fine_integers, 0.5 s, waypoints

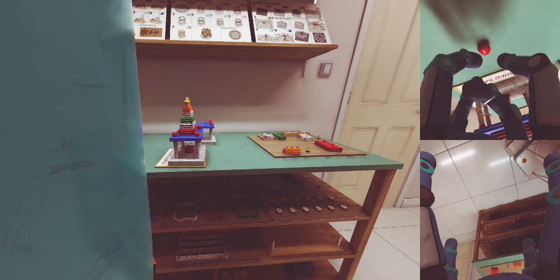R 273 -389 1247, 0 0 -100, 0 100 0, 126, tips 0 -73 123, 72 0 123, 0 72 123, -72 0 123. L 134 725 872, 41 -9 -91, 5 100 -8, 26, tips 0 20 123, 20 0 123, 0 -20 123, 18 0 84. Base. Head 60 16. Camera 124 81 1035, 49 83 -27, 86 -51 0
27337,-38945,124702,10,-31405,-4,12610,0,-7255,12322,7238,0,12327,0,7238,12328,-7240,0,12327,13376,72501,87165,405,27107,-1192,2642,0,1988,12324,2014,0,12295,0,-1994,12315,1817,0,8363,0,0,0,10385,2782

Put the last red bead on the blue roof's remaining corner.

27336,-38963,124673,9,-31407,-5,12610,0,-7253,12323,7235,0,12329,0,7235,12329,-7235,0,12329,13689,71337,84509,2380,26125,-836,2657,0,1980,12331,2045,0,12307,0,-2002,12328,1809,0,8025,15,0,2,10375,2786
